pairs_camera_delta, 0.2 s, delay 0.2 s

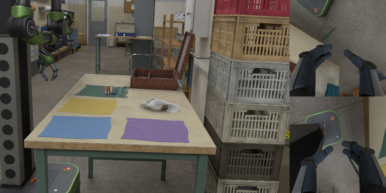R -567 -110 1870, 12 97 23, 98 -7 -20, 23, tips 0 -21 145, 12 19 146, -12 20 147. L -572 -382 2375, 7 97 21, -51 -15 85, 30, tips 0 24 146, 12 -23 147, -12 -23 147. Base. Camera 1286, 5 -97 -25

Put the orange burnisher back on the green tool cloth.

R: position x=-40 y=+36 z=+15 rotation rx=+0.6 ry=+1.1 rz=+5.3 grip=+1 thumb thumb_x=+0 thumb_y=-1 thumb_z=+0 index index_x=+0 index_y=+0 index_z=+0 middle middle_x=+0 middle_y=+0 middle_z=+0 | L: position x=+0 y=+0 z=+0 grip=+1 thumb thumb_x=+0 thumb_y=+0 thumb_z=+0 index index_x=+0 index_y=+0 index_z=+0 middle middle_x=+0 middle_y=+0 middle_z=+0 | base forward=+0 left=+0 turn_left=+0.0
